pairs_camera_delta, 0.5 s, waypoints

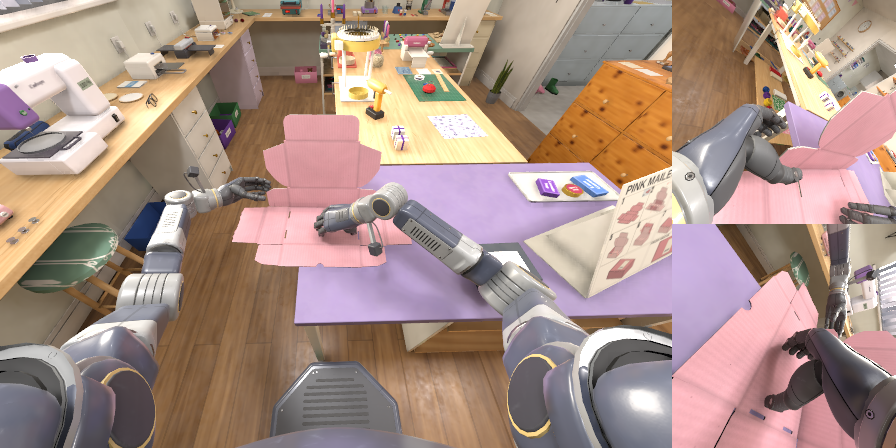R 4 26 688, 1 30 95, -100 0 1, 79, tips 15 0 124, 21 94 125, 4 94 125, -12 94 122, -28 96 106. L -239 -111 747, 98 14 16, 3 66 -75, 70, tips 15 -4 125, 21 -89 126, 4 -89 125, -12 -90 122, -28 -92 108. Base. Head -2 51. Camera 1374, 0 -62 -78

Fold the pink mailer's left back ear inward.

R: position x=+4 y=-7 z=-5 rotation rx=+1.5 ry=+0.7 rz=+1.4 grip=-2 thumb thumb_x=+0 thumb_y=+0 thumb_z=+0 index index_x=+0 index_y=-4 index_z=+0 middle middle_x=+0 middle_y=+0 middle_z=+0 ring ring_x=+0 ring_y=+0 ring_z=+0 little little_x=+0 little_y=+0 little_z=+0 | L: position x=+1 y=+0 z=-2 rotation rx=+0.4 ry=-0.4 rz=+0.3 grip=+1 thumb thumb_x=+0 thumb_y=+0 thumb_z=+0 index index_x=+0 index_y=+0 index_z=+0 middle middle_x=+0 middle_y=+0 middle_z=+0 ring ring_x=+0 ring_y=+0 ring_z=+0 little little_x=+0 little_y=+0 little_z=+0 | base forward=+0 left=+0 turn_left=+0.0
